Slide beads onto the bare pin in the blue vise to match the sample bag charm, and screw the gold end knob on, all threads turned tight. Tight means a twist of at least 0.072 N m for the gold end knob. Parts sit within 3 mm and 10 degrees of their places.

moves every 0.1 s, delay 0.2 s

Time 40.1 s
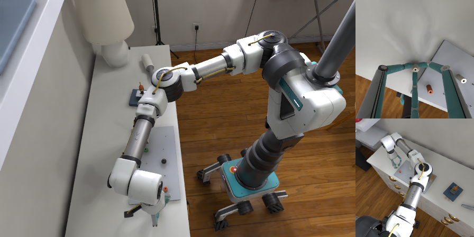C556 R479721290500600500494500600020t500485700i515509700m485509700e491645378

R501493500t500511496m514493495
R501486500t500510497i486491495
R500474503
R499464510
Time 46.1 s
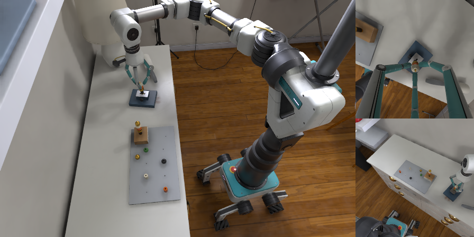C556 R454695425500600500494500600027t500481699i518510700m483511699e521634482

hold
Rm499500500
R501497499
R501489499
R501478498500499500500
R502463492500494500500
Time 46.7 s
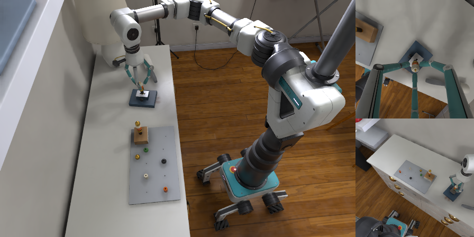C556 R454695425500600500494500600033t500478699i519511700m480512699e521634482

R502455482500488500500
R502462464500483500500
R502476449500481500500e473492474
R503490439500481500500e471494470
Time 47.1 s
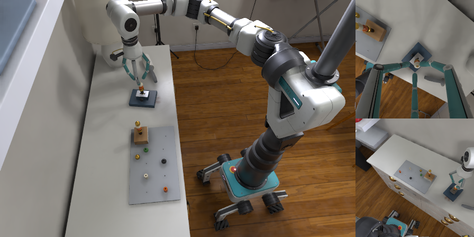C556 R454683421500600500485500599033t500478699i519511700m480512699e519631480

R502496435500481500500
R503498434500482500500
R503499434500482500500
R503499434500481500500
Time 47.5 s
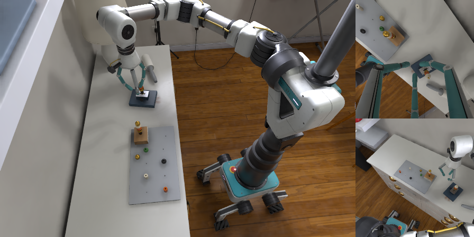C556 R454679400500600500463500593033t500478699i519511700m480512699e509629470

R503499434500481500500
R503500435500481500500
R502503435499481500500
R502512438499482501500
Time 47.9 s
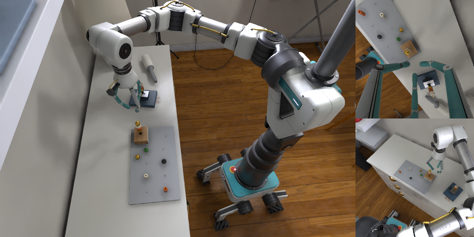C556 R455679377500600500442500582033t500478699i519511700m480512699e498628454

R503523442499482501500
R503535449500481500500
R502544456500482500500e491517468
R502550466499488501500
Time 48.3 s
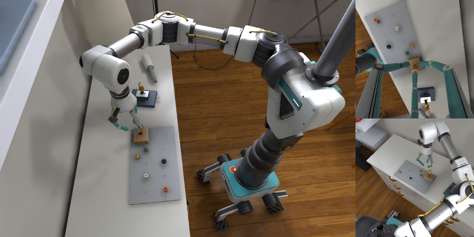C556 R455684356500600500426500567033t500478699i519511700m480512699e490629437

R502552476499494501500
R502545487
R502534494
R501519498
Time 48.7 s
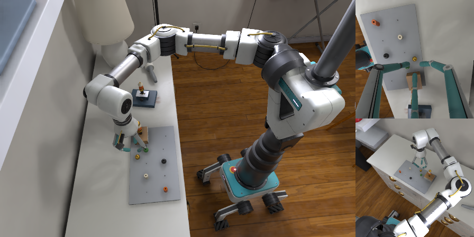C556 R455702344500600500417500556033t500478699i519511700m480512699e488636427

hold
hold
hold
hold
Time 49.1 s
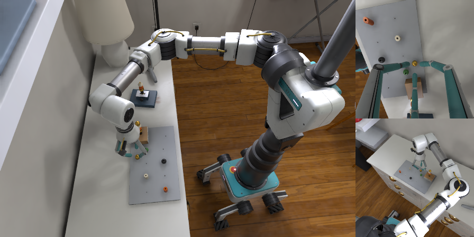C556 R455709343500600500417500556033t500478699i519511700m480512699e488640426

R502506499i499499500
R501514499t500504499i493496498m505497499
R501522499t500501500i498499500m501499500
R501523499t500501500i498499500m502499500
R501519499t500505499i494497498m506496498
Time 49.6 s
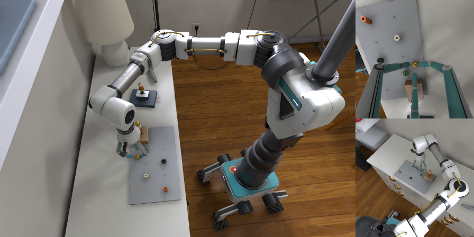C556 R455712343500600500417500556026t500480699i515509699m482510699e488641426

R502514499t500501500i499500500m501499500
Rt500499501i504502501m498501501
Rt500497501i506503502
hold
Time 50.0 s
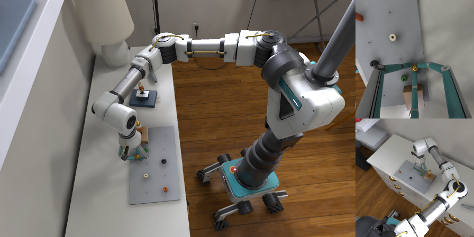C556 R455719343500600500417500556022t500482699i513508698m485509698e488645426

hold
Rt500505500i496498500m504498500
hold
Rt500505500i496497500m504498500
Rt500505500i496497500m504498500
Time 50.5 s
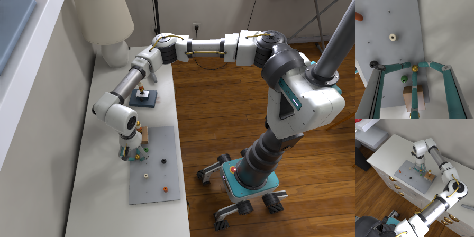C556 R455720343500600500417500556023t500483699i516509700m485509699e488645426

Ri496497500m504498500
Rt500499500i495497500m499500500
Rt500503499i495497498m504497498
Rt500508497i490494496m509494496
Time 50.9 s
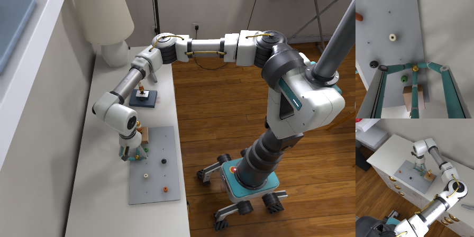C556 R455719343500600499417500556017t500487700i513508700m487508700e488645426

Rt500512496i487492494m515492495
Rm515492495
R501496499i487493495m514491495
R501490499
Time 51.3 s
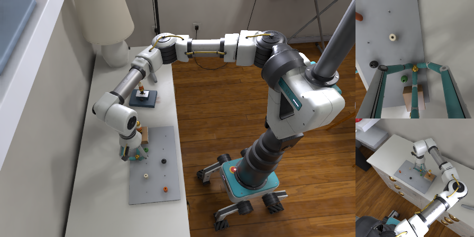C556 R455720343500600500417500556014t500488699i512506699m488508699e488645426

R501478499500497500500
R501464499500492500500
R501451502500488500500
R501443508501486500500
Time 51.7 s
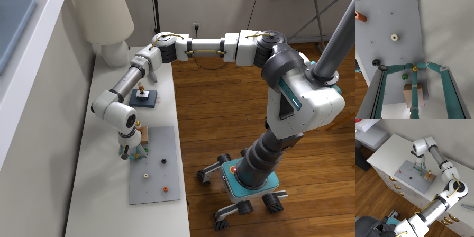C556 R455715343500600500416500554014t500488699i512506699m488507699e488644426

R500440518501485500500
R500441528500485500500
R501446537500485500500
R501452545500485500500
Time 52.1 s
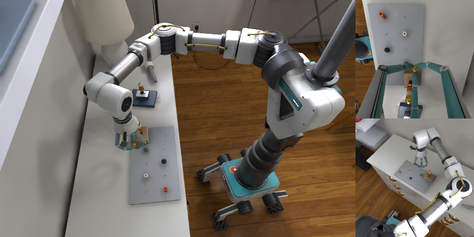C556 R455696347500600500408500539014t500488699i512506699m488507699e488635428

R500462551501485499500
R500476558501485499500
R500488562501485499500
R500495565500485500500
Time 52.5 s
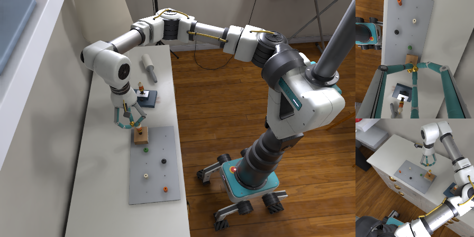C556 R455680363500600500402500521014t500488699i512506699m488507699e492628440

R500498565500485500500
R500499565501485500500
R500499565501485500500e530500543
R501498565501485500500
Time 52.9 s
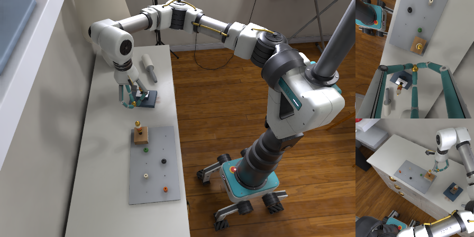C556 R454679386500600499400500503014t500488699i512506699m488507699e500628457

R501498565500485500500i487494495m514490494
R501498564501485500500
R500499556501486500500
R500499543501486500500
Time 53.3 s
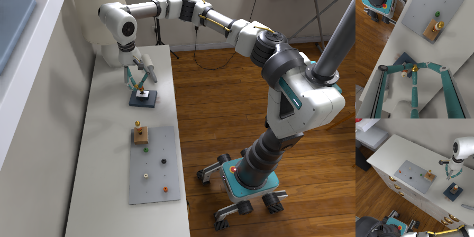C556 R454679410500600499401500484014t500488699i511507699m487507699e511629472

R500499527500488500500
R501499513
R501498504501497500500
hold
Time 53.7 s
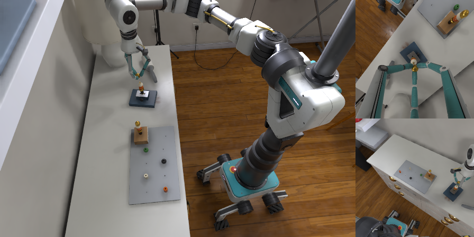C556 R454679425500600499405500469014t500488699i511507699m487507699e519629480

hold
R502499499
Rm515492494
hold
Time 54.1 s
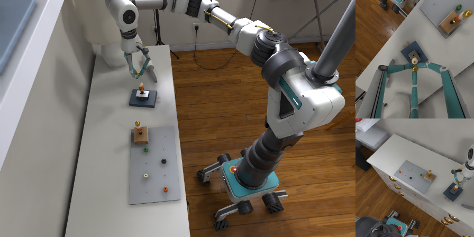C556 R454679425500600500406500467014t500488699i511507699m487507699e520629481

hold
R502506499
R502514499
R502521499
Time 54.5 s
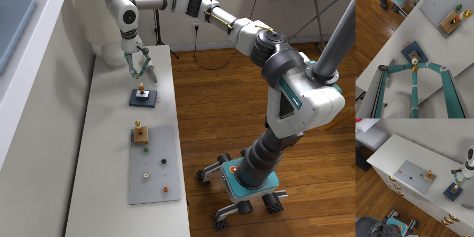C556 R454679425500600500405500467014t500488699i511507699m488507699e520629481

R502522499
R502517499
R502512499
R501508499499500500500
